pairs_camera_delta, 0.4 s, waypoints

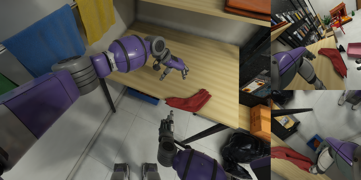R 184 137 628, 26 -82 50, 0 52 85, 32, tips 15 14 124, 15 79 125, 6 44 74, -10 40 66. L 191 -64 598, 9 53 85, -100 8 5, 96, tips 15 11 123, 21 -104 125, 4 -104 125, -12 -105 121. Base. Head 0 58. Camera 1402, 0 -53 -85

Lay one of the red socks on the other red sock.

R: position x=+11 y=-55 z=+37 rotation rx=+0.1 ry=+0.0 rz=+0.0 grip=-1 thumb thumb_x=+0 thumb_y=+0 thumb_z=+0 index index_x=+0 index_y=+1 index_z=-1 middle middle_x=+0 middle_y=+0 middle_z=+0 ring ring_x=+1 ring_y=+0 ring_z=+0 | L: position x=+0 y=+0 z=+0 thumb thumb_x=-1 thumb_y=+1 thumb_z=+0 index index_x=+0 index_y=-1 index_z=-1 middle middle_x=+0 middle_y=+0 middle_z=+0 ring ring_x=+0 ring_y=+0 ring_z=+0 | base forward=+0 left=+0 turn_left=+0.0
